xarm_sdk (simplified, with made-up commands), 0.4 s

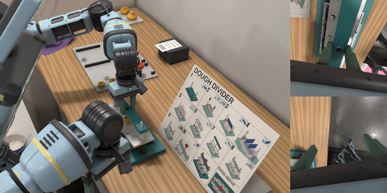R 468 -363 1058, 0 0 -100, -64 -77 0, 110. L 487 47 960, 0 0 -100, -87 -50 0, 30. Base. Camera 577 -953 1789, -2 79 -61, 100 2 -1
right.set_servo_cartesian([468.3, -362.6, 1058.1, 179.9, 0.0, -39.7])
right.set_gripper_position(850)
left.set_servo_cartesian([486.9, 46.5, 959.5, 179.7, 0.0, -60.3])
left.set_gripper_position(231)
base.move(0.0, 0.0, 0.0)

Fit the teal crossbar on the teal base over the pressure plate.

right.set_servo_cartesian([468.3, -362.6, 1058.3, 179.9, 0.0, -39.7])
left.set_servo_cartesian([486.9, 46.5, 958.5, 179.6, -0.1, -60.3])
left.set_gripper_position(347)
